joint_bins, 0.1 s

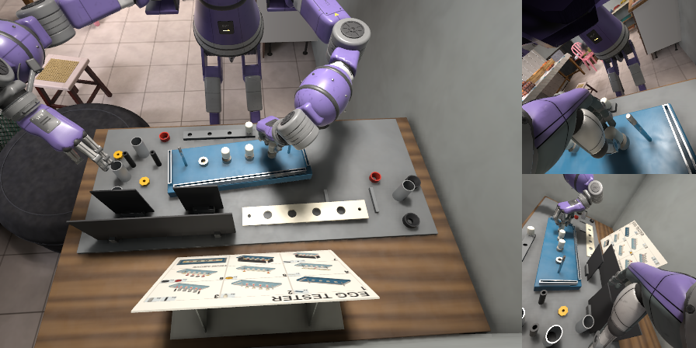R joints 113 55 -66 67 106 -82 -46, 593 -317 233, 0 0 -100, 53 85 0, 96, tips 15 -12 123, 23 106 124, 6 106 125, -10 40 66. L joints 112 30 -90 67 121 -100 -112, 498 129 102, -1 -2 -100, 88 48 -1, 20, tips 16 -28 125, 23 -64 125, 6 -63 125, -10 -42 56. Torso joints 411. Base. Camera 989 58 797, -49 4 -87, 6 100 1

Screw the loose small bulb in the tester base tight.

128 128 128 128 128 128 128 255 128 128 128 128 128 128 128 128 128 128 128 128 127 141 130 142 130 150 159 59 128 129 128 128 126 128 128 127 128 128 128 128 128 128 128 128
